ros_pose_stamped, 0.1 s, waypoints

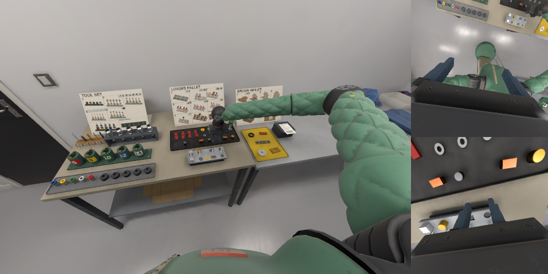R 748 -198 78, 0 0 -100, 1 -100 0, 39. L 420 261 870, 0 0 -100, 0 -100 0, 110. Base. Head -10 45. Camera 143 -14 740, 69 -12 -71, -17 -98 0
right_pose: {position: {x: 0.7476, y: -0.1978, z: 0.0776}, orientation: {x: -1.000, y: -0.005, z: 0.002, w: 0.002}}
right_gripper: {position: 0.0388}
left_pose: {position: {x: 0.4198, y: 0.2612, z: 0.8699}, orientation: {x: 1.000, y: 0.000, z: 0.000, w: 0.002}}
left_gripper: {position: 0.1100}
base: {forward: 0.0000, left: 0.0000, turn_left: 0.000}
head: {pan: -0.175, tilt: 0.784}

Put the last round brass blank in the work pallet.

right_pose: {position: {x: 0.7894, y: -0.2903, z: 0.0710}, orientation: {x: -1.000, y: -0.011, z: 0.000, w: -0.001}}
right_gripper: {position: 0.0433}
left_pose: {position: {x: 0.4196, y: 0.2616, z: 0.8700}, orientation: {x: 1.000, y: 0.000, z: -0.001, w: 0.000}}
base: {forward: 0.0004, left: 0.0000, turn_left: -0.001}
head: {pan: -0.178, tilt: 0.781}
